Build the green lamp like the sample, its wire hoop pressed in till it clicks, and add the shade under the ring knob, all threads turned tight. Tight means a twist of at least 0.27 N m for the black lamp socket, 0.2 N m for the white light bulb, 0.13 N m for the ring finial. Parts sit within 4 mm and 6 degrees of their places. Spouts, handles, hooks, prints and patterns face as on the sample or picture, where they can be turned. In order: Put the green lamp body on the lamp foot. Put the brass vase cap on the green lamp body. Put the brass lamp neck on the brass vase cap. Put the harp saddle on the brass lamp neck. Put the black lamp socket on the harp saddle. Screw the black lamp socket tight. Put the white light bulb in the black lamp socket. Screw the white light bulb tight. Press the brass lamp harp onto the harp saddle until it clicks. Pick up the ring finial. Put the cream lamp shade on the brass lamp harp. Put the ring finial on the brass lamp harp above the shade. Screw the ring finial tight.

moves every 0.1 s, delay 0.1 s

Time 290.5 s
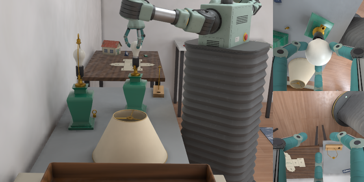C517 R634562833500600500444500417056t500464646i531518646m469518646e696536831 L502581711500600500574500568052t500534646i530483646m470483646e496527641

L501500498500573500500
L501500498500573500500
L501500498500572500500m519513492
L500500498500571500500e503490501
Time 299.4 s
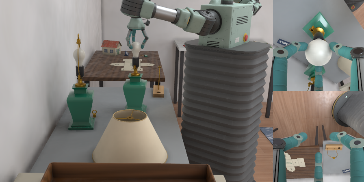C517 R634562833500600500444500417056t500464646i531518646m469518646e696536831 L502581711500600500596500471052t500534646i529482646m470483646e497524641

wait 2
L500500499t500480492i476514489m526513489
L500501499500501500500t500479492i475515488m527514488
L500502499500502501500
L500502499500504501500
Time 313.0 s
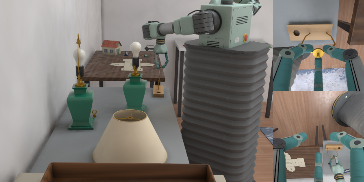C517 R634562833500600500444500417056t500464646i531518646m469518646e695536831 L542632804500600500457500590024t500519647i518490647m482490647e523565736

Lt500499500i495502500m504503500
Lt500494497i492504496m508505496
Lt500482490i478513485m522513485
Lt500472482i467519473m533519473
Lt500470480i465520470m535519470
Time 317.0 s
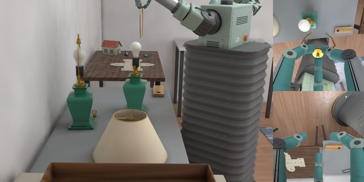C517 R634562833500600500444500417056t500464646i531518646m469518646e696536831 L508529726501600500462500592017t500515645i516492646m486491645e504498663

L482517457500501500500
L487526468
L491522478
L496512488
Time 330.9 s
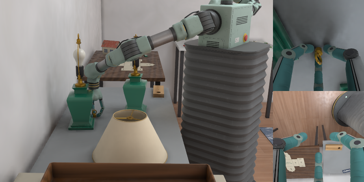C517 R634562833500600500444500417056t500464646i531518646m469518646e696536831 L446671687500600500470500596023t500520647i517491647m483490646e497576653

Lt500495500i495503500m504502500
Lt500495500i495503500m504502500
Lt500495500i495503499m504503500
Lt500497498i495503497m504503498
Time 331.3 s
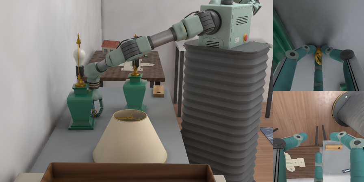C517 R634562833500600500444500417056t500464646i531518646m469518646e696536831 L446671687500600500470500596015t500515647i513493648m486492647e497576653

Lt500492495i488507492m511507493
L501499499500501500500t500486492i481511487m518510488
Lt500485492m518510488
hold
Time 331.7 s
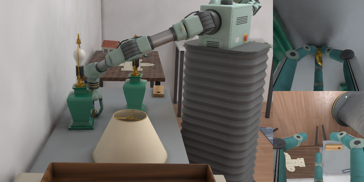C517 R634562833500600500444500417056t500464646i531518646m469518646e696536831 L446671687500600500471500596011t500514646i511495646m487493646e497576653

hold
Li482508489
hold
L501498500
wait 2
L502491501
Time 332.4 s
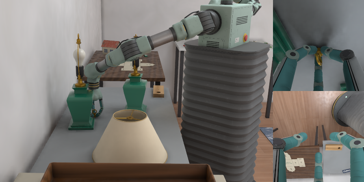C517 R634562833500600500444500417056t500464646i531518646m469518646e696536831 L446671687500600500471500596011t500514646i511495646m488492646e497576653

L503483503
L506470507
L510459510
L515447511501498500500
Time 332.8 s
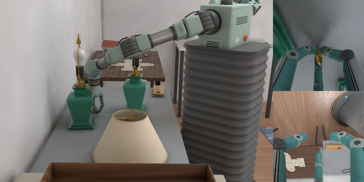C517 R634562833500600500444500417056t500464646i531518646m469518646e696536831 L447665688500600500471500596011t500514646i511495646m488492646e496573651

L519439509500497500500
L522435503500494500500
L523434497500491500500
L525435491500489500500i481507489m517511489
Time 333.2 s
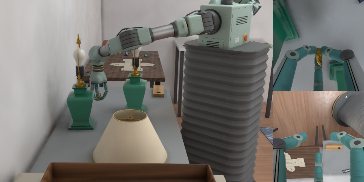C517 R634562833500600500444500417056t500464646i531518646m469518646e696536831 L453646691499600500467500595011t500514646i511495646m488492646e495562642

L526436489500488499500
L528437486500488499500
L530439485500487499500
L532440482500487499500
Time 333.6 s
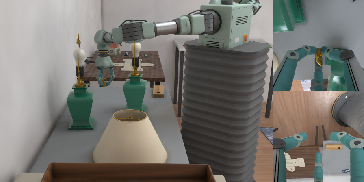C517 R634562833500600500444500417056t500464646i531518646m469518646e696536831 L461625687499600500455500589011t500513646i511494646m487493646e498552631

L534442480500487500500
L535443478500487499500
L536444478500487500500
L535443478500486499500
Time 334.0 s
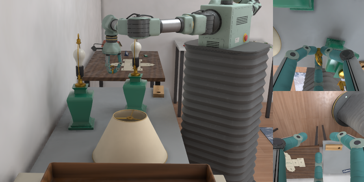C517 R634562833500600500444500417056t500464646i531518646m469518646e696536831 L472606681499600500442499581011t500513646i511494646m487493646e504545620

L535443478500486499500
L535443478500486499500
L536444478500487499500
L536444478499487500500
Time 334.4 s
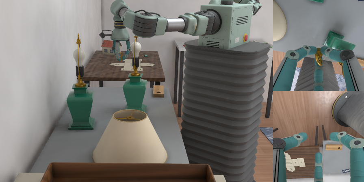C517 R634562833500600500444500417056t500464646i531518646m469518646e696536831 L483588674499600501430499571011t500513646i511494646m487493646e510542611

L535444478499487499500
L532448480500488499500
L528454483500489499500
L522465487500492499500
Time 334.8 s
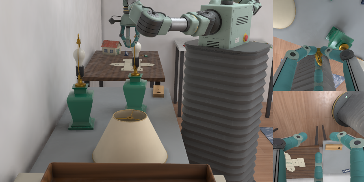C517 R634562833500600500444500417056t500464646i531518646m469518646e695536831 L494570667500600500420499560011t500513646i511494646m487493646e515540606

L516475491499494499500
L509486495
hold
L501498499500500500500
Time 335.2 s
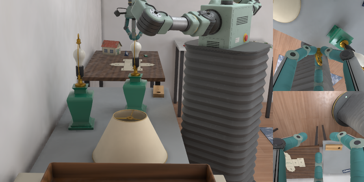C517 R634562833500600500444500417056t500464646i531518646m469518646e695536831 L499562664500600500416500555011t500513646i511494646m487493646e516538605

L501499499
hold
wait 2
B500501501
B498506509
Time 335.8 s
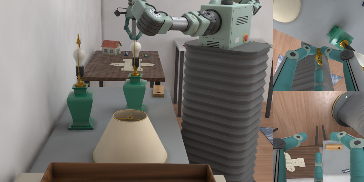C517 R634562833500600500444500417056t500464646i531518646m469518646e695536831 L499562664500600500416500555011t500513646i511494646m487493646e516538605

Li482507490 B493515523
B487525541
L499500492 B482534555
B479542566
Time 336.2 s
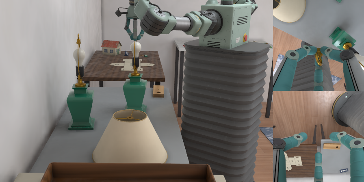C517 R625563830500600499449499414056t500464646i531518646m469518646e687536829 L501562653500600499413500550011t500513646i511494646m487493646e520538593

B477546573
B476547575
B477544571
B479539563
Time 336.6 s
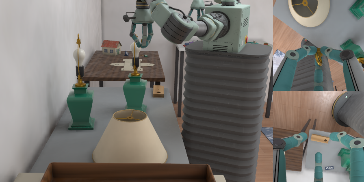C517 R597562805501600501467501405056t500464646i531518646m469518646e658536820 L509563608500600500405500532011t500513646i511494646m487493646e541538556

B483531552
B489522537
B495512519
B498507511
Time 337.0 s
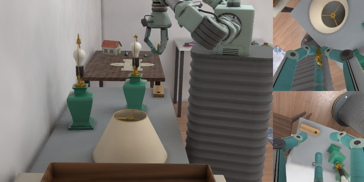C517 R580562785500600501482501402056t500464646i531518646m469518646e637536809 L523563577500600501402500517011t500513646i511494646m487493646e561538530

B499513518
B499525535
B498537551
B496546563
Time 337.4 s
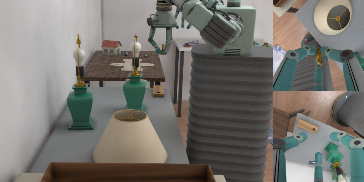C517 R572563781500600499487499401056t500464646i531518646m469518646e628536804 L527561570500600499401500512011t500513646i511494646m487493646e568538522

B495552571
B495554574
B495552572
B495547565
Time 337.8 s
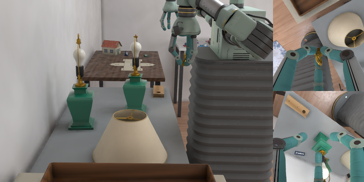C517 R548561745500600501507501400056t500464646i531518646m469518646e598536783 L544563529500600501400500493011t500513646i511494646m487493646e594538494

B496538555
B498528540
B499516523
hold
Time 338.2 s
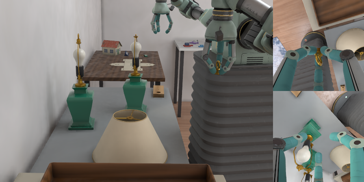C517 R534562717500600501522501402056t500464646i531518646m469518646e578536762 L564563503500600500403500477011t500513646i511494646m487493646e618538476

hold
hold
hold
hold
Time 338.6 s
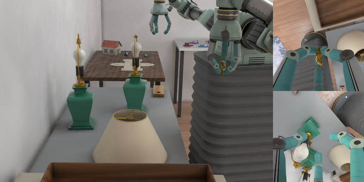C517 R532563716500600500523500403056t500464646i531518646m469518646e576536760 L565562503500600500403500476011t500513646i511494646m487493646e619538474

hold
hold
hold
hold
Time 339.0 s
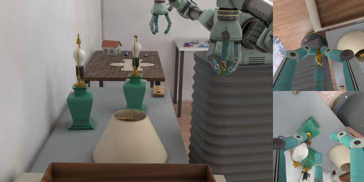C517 R533562715500600500523500403056t500464646i531518646m469518646e576536760 L566563502500600500403500476011t500513646i511494646m487493646e620538474

hold
R500502495500499500500i499499500m501499500
R498505486500498500500t500508498i489494497m511494497
R494510472500496500500t500503500i497499500m502499500 Lt499486493i483507491m519511489
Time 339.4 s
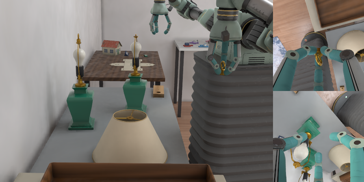C517 R533562715500600500523500403056t500464646i531518646m469518646e576536760 L566562502500600500403500476011t500513646i511494646m487493646e620538474

R490514461500495500500t500508498i490495497m509495497
R487520449500493500500t500518494i479488491m521488491
R486523442499492500500t500502500i497498500m503498500 Lt499487493i482507490m519512487
R486525438499492500500t500493503i509505504m492505504
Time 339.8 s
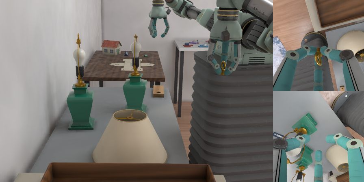C517 R529567704500600501529501404031t500475644i519511643m481511643e568534756 L566562502500600500403500476011t500513646i511493646m487492646e620538474

R485525437499492501500
R485525437499492501500
R485525437499491501500e445502457
R485525437499491500500e447504454
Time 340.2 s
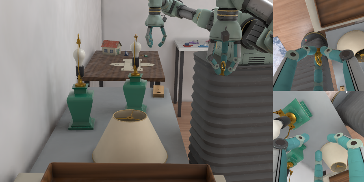C517 R524575684500600501537501407046t500468647i527516647m474515647e550533746 L566562502500600500403500476011t500513646i511493646m487492646e620538474

R485526438499491500500
R485526438499492500500
R485526438499492500500
R485525438499492501500
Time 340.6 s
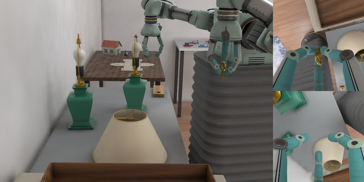C517 R518584663500600501547500412048t500468647i528516647m473516647e532535731 L566562502500600500403500476011t500513646i511493646m487492646e620538474

R485525438499492501500
R485525438499491501500
R485525438500491500500
R484525438500491500500
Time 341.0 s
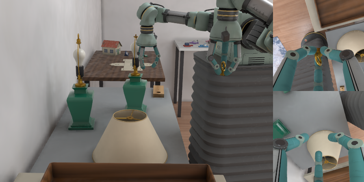C517 R513593642500600500555500416048t500468647i528516647m473516647e520539712 L566563502500600500403500476011t500513646i511493646m487492646e620538474

R484526439500492500500
R484525439499492501500
R485525439499492501500
R485525438499491501500
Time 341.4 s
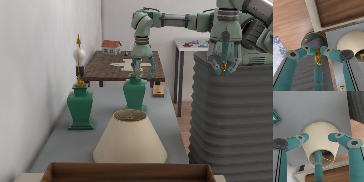C517 R507602621501600501563500422048t500468647i528516647m473516647e513544691 L566563502500600500403500476011t500513646i511493646m487492646e620538474

R485525438499491501500
R485525438499491501500
R485525439499492501500
R486523444499493500500
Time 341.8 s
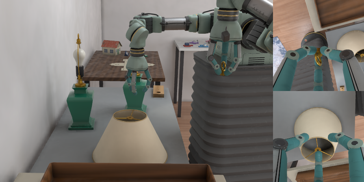C517 R501610600500600501570500429048t500468647i528516647m473516647e511549670 L566563502500600500403500476011t500513646i511493646m487492646e620538474

R488520451499494500500
R490514463499495501500
R494510475499496501500
R497505487
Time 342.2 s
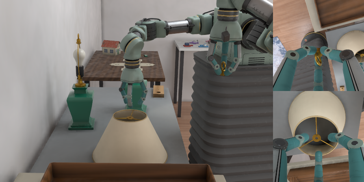C517 R497618582501600500575499434048t500468647i528516647m473516647e514553651 L566563502500600500403500476011t500513646i511493646m487492646e620538474

R499501495
Lt499488493m519511487
hold
hold
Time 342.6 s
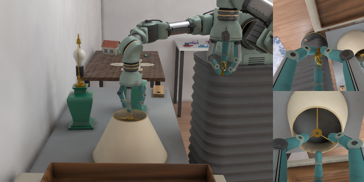C517 R496620579500600500577500436048t500468647i528516647m473516647e515554647 L566562502500600500403500476011t500513646i511493646m487492646e620538474

hold
hold
hold
R501499503
hold
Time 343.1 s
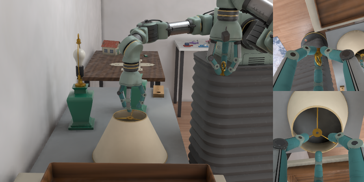C517 R496619579500600500577500436048t500468647i528516647m473516647e515554647 L566563502500600500403500476011t500513645i511493646m487492646e620538474

hold
Lt499488494m519511488
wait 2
R500506503500501500500t500503499i496498499m503498499
R499513504500502500500t500508498i490494497m509494497
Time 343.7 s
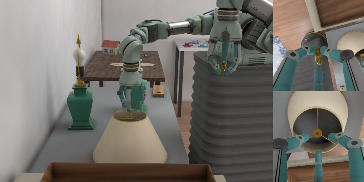C517 R496620579500600500577500436048t500468647i528516647m473516647e515554647 L566563502500600500403500476011t500513645i511493646m487492646e620538474

R499523504t500503499i496497498m504497498
R499527503t500500501i501501501m499501501
R501525502t500497501
R501519502i503502501
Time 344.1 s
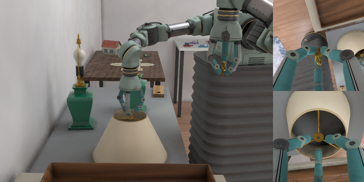C517 R495626580500600500576500435037t500472646i522513645m478513645e515558647 L566562502500600500403500476011t500513645i511493646m487492646e620538474

R501510501500500501500
Rm499500500
hold
Rt500504500i497498500m504497500
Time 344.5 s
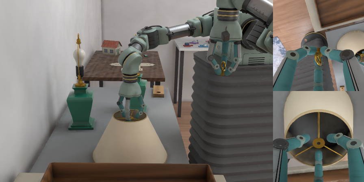C517 R495631580500600500576500435043t500470646i525515646m475515647e516561647 L566563502500600500403500476011t500513645i511493646m487492646e620538474

Rt500505500i496497500m505497500
hold
Rt500505500i496498500m505497500
Rt500504500i496498500m505497500
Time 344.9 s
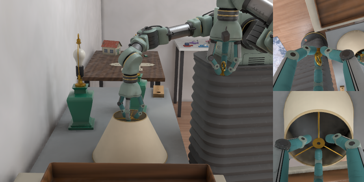C517 R495631580500600500576500435034t500475646i522513646m479512647e516561647 L566562502500600500403500476011t500513645i511493646m487492646e620538474

Rt500504500i496498500m505497500
Rt500505500i496498500m505497499
R501499502i496497500m503498499
Rt500501500i499499500m502499499
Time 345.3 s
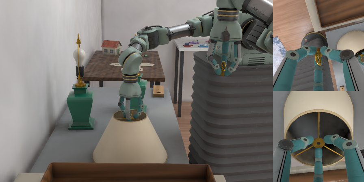C517 R495631580500600500576500435025t500480647i518511647m483510647e516561647 L566563502500600500403500476011t500513645i511493646m487492646e620538474

Rt500505497i492495496m509495496
Rt500511495i485492492m516491492
Rt500515493i481489489m520488488 Lt499488494m519512488
hold
Ri485489491m518489489
